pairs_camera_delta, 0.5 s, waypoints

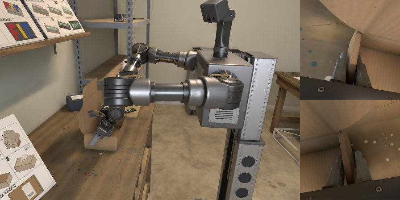R -246 118 1332, -58 75 33, 9 -34 94, 20. L -268 198 1112, -58 74 33, 9 -35 93, 13. Base. Camera 1437, 3 -94 -35

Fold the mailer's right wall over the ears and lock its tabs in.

R: position x=+4 y=-8 z=-3 rotation rx=+0.1 ry=-0.1 rz=+0.3 grip=+14 | L: position x=+4 y=-8 z=-5 rotation rx=-0.2 ry=-0.3 rz=+0.5 grip=+21 | base forward=+0 left=+0 turn_left=+0.1
